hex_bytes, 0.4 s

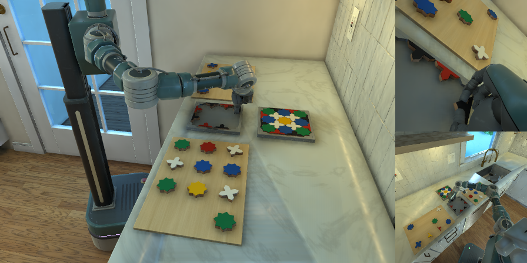R 144 584 975, 0 100 0, 18 0 98, 4, tips 18 33 106, 18 60 108, 7 45 63, -10 43 56, -22 42 51. Base. Camera 610, -1 57 82, 100 1 0

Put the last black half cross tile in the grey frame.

81480387A80E7EE81DFFF800800800800800800800800800800800800800800800800800800
